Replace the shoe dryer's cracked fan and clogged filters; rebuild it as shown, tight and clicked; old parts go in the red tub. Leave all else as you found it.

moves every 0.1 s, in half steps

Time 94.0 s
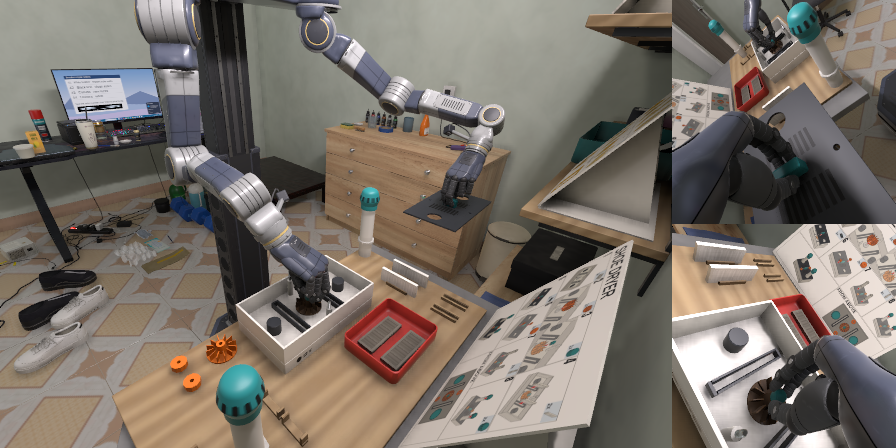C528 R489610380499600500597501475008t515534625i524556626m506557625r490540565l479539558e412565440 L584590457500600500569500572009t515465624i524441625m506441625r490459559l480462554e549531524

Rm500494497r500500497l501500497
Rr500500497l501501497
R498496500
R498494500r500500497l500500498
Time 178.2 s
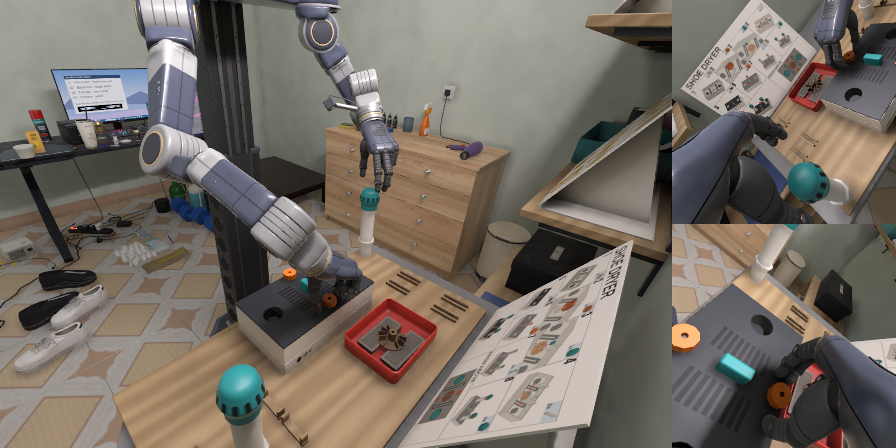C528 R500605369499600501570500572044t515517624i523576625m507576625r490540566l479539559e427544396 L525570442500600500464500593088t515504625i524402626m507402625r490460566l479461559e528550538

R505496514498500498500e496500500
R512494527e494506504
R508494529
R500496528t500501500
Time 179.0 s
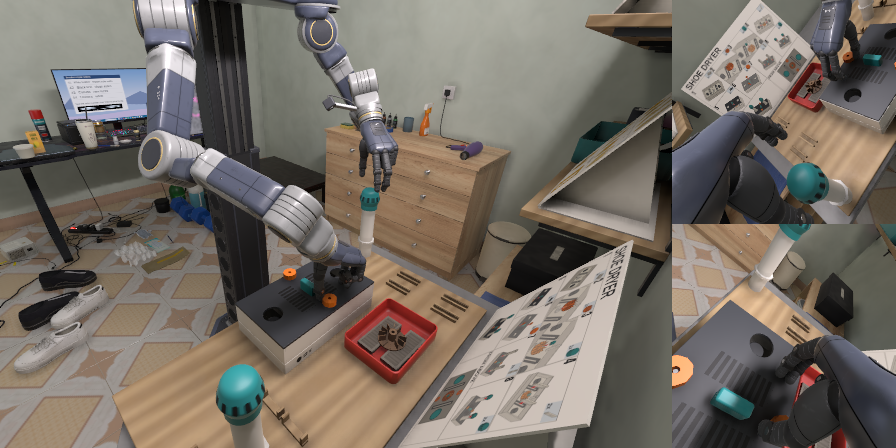C528 R503604378500600500569501572050t519511625i523576625m507576625r490540566l479539559e425548399 L524570442500600500464500593088t515504625i524402626m507402625r490460566l479461559e528550538

R534498497t496511499
R530498480t493507499
R514498469t492502500
R497500466t493497500
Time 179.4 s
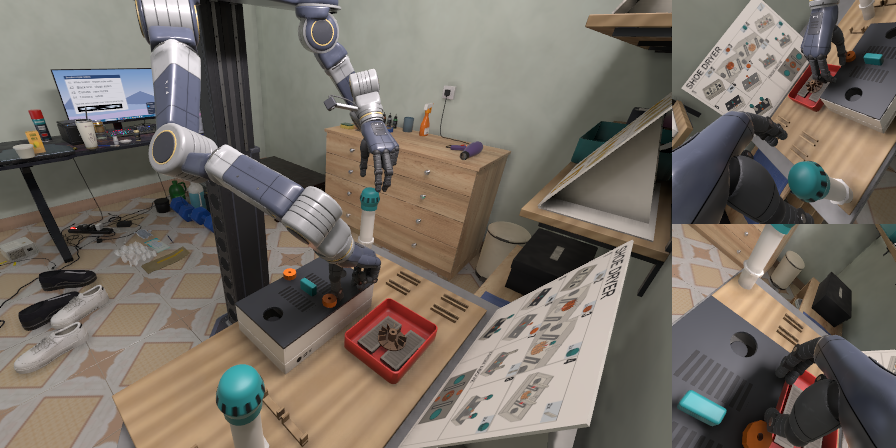C528 R509604375500600500569501572037t515524623i523576625m507576625r490540566l479539559e431544396 L525571442500600500464500593088t515504625i524402626m507402625r490460566l479461559e528550538

R480498472t498495501
R471498484t500493501
R468498497t502493501
R469500510t504493501
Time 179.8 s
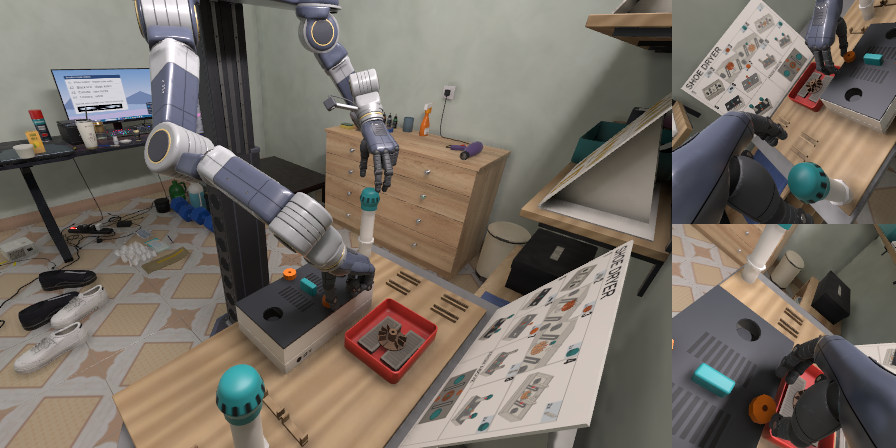C528 R505604371500600499569500572041t509520624i523576625m507576625r490540566l479539559e429544395 L525571442500600500464500593088t515504625i524402626m507402625r490460566l479461559e528550538

R474500520t507495501
R484500529t508498500
R495500534t508502500
R509500533t507505500
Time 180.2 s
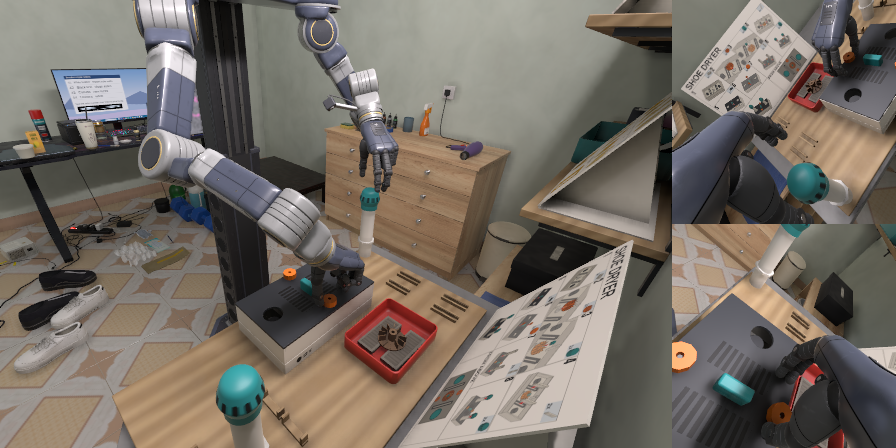C528 R501604375500600499569500572051t514510624i523576625m507576625r490540566l479539559e425547398 L524570442500600500464500593088t515504625i524402626m507402625r490460566l479461559e528550538

R522500526t505507500
R531500516t501509500
R534498501t498510499
R529498482t494509499
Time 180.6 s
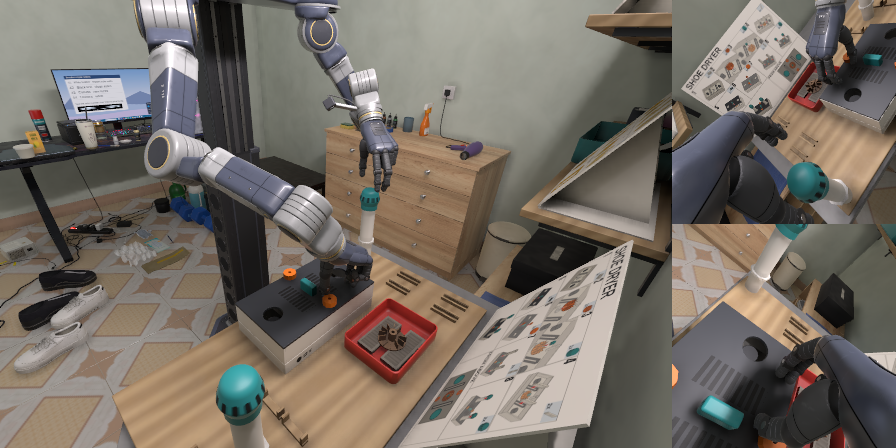C528 R506604378499600500569500572044t525518624i523576625m507576625r490540566l479539559e428546398 L524570442500600500464500593088t515504625i524402626m507402625r490460566l479461559e528550538

R516498469t491504500
R499500466t489498500
R482500471t491494501
R472502480t494490501
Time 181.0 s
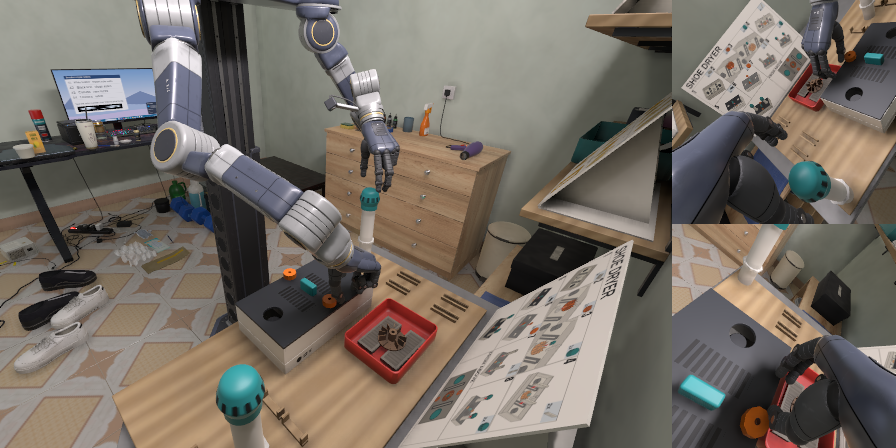C528 R509604373500600500569500572034t515528623i523576625m507576625r490540566l479539559e432543396 L525571442500600500464500593088t515504625i524402626m507402625r490460566l479461559e528550538

R466500493t498488502
R465500507t502488501
R472500522t505491501e471514510
R484500529t507496501
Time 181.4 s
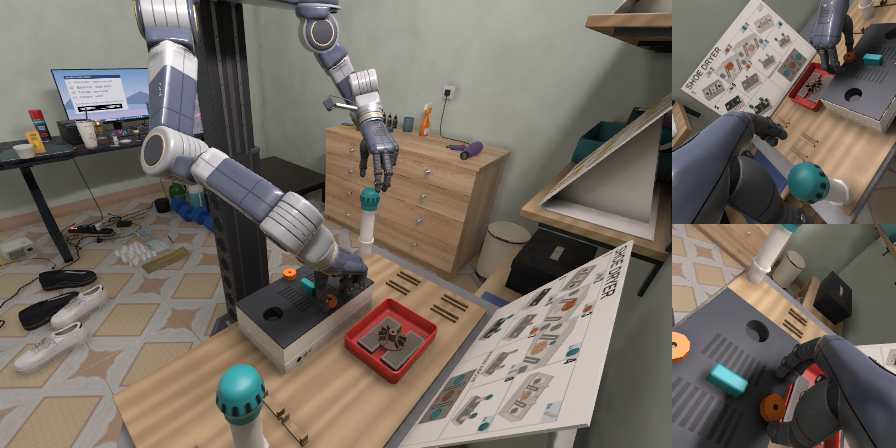C528 R502604372500600499569500572049t509513624i523576625m507576625r490540566l479539559e426546397 L525570442500600500464500593088t515504625i524402626m507402625r490460566l479461559e528550538

R497500532t507500500
R510500531t505503500
R524500524t503506500
R531498512t501508500
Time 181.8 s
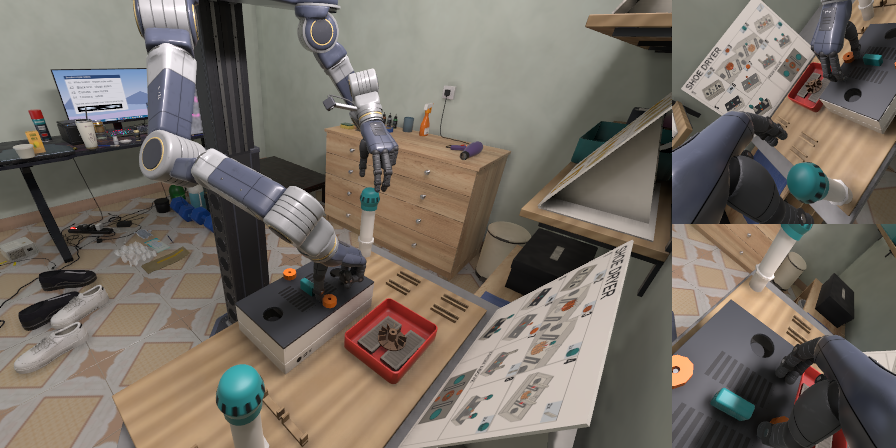C528 R503605378500600500569501572052t519509625i523576625m507576625r490540566l479539559e425548399 L524570442500600500464500593088t515504625i524402626m507402625r490460566l479461559e528550538

R532496497t497510500
R530498480t493510499
R517498467t490506499
R499500464t489499500
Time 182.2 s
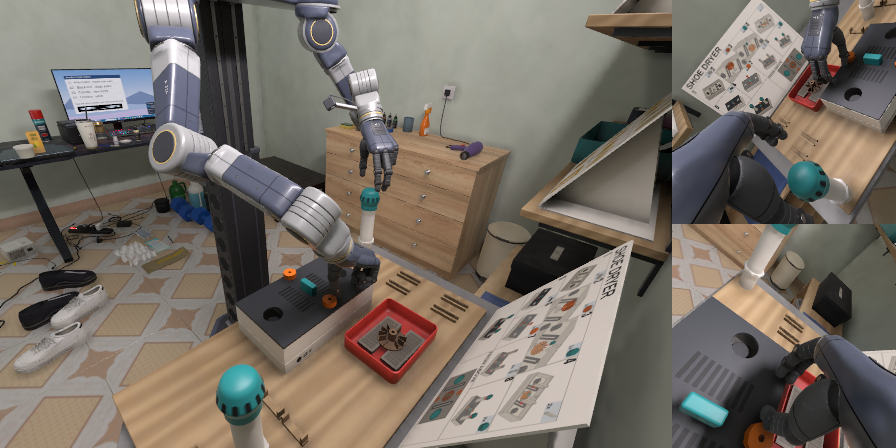C528 R509604377500600500569500572038t521524624i523576625m507576625r490540566l479539559e431544397 L525570443500600500464500593088t515504625i524402626m507402625r490460566l479461559e528550538

R482500469t491495501
R470500480t494492501
R464500493t498490501
R466500503t502490501
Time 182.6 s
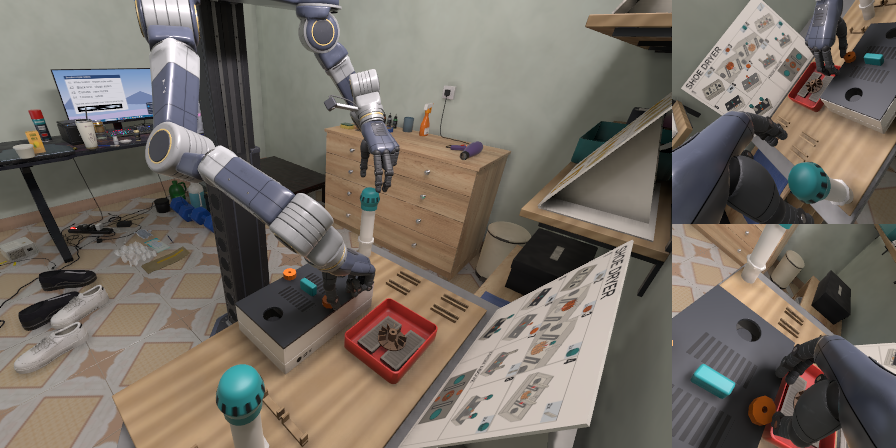C528 R506604371500600500569500572038t508524623i523576625m507576625r490540566l479539559e429544396 L525571442500600500464500593088t515504625i524402626m507402625r490460566l479461559e528550538

R466500497t506491501
R471500488t508495501
R485498487t506500500
Rt502503500
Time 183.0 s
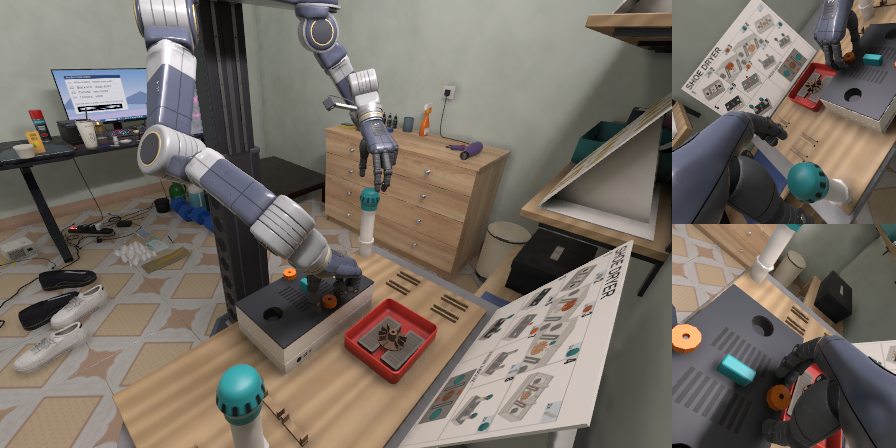C528 R500604369500600500569500572048t514514624i523576625m507576625r490540566l479539559e426545396 L524570442500600500464500593088t515504625i524402626m507402625r490460566l479461559e528550538

hold
R498498502t500503500
R498498504
R505498514t500501500
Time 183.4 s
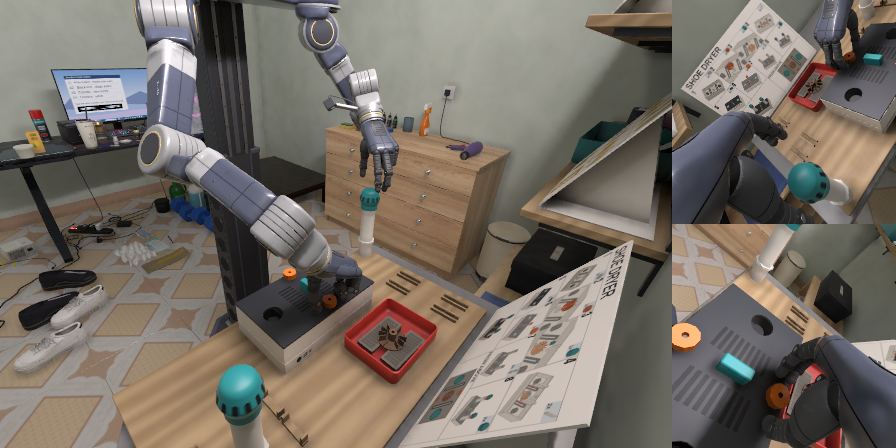C528 R500604369500600500569500572044t515517624i523576625m507576625r490540566l479539559e426545396 L525570442500600500464500593088t515504625i524402626m507402625r490460566l479461559e528550538

R512498525500502500500
R508500529
R502500528
R504500530
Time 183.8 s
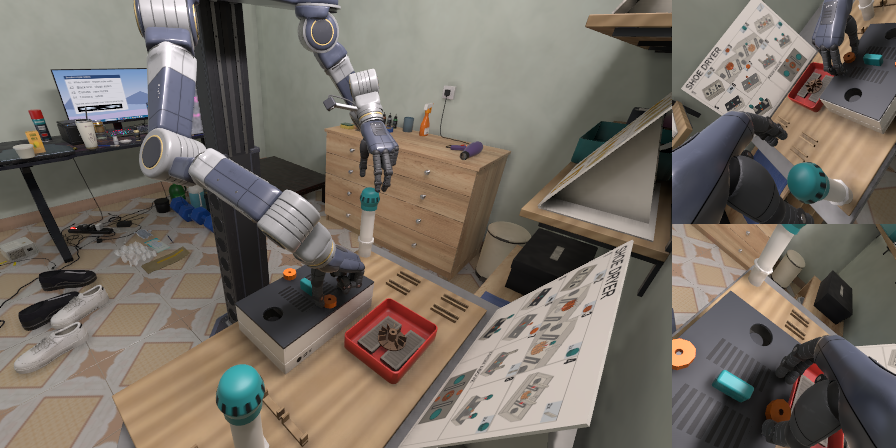C528 R501604373500600499570501572048t514513624i523576625m507576625r490540566l479539559e425547398 L525570442500600500464500593088t515504625i524402626m507402625r490460566l479461559e528550538

R512500531t502507500
R522500526t501509500
R533500515t499511499
R534498497t497511499
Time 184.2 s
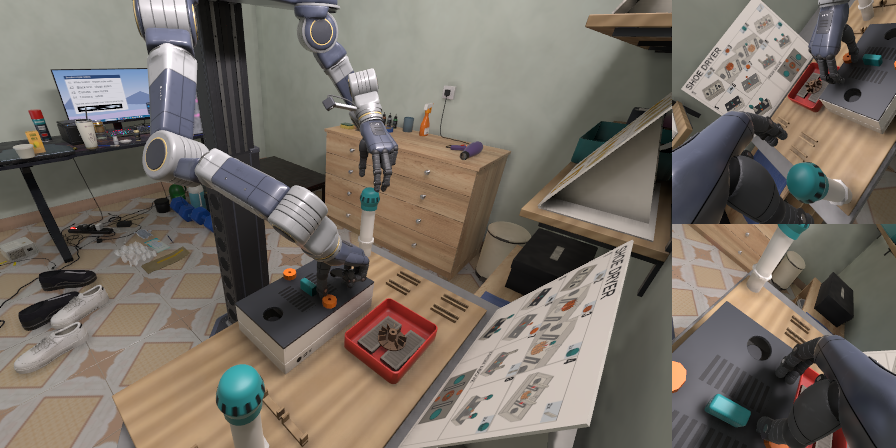C528 R505605379499600500570500572046t521516625i523576625m507576625r490540566l479539559e427548399 L524570442500600500464500593088t515504625i524402626m507402625r490460566l479461559e528550538

R530496478t493508499
R512498469t492502500
R495500465t494498500
R480500474t499494501e497488486
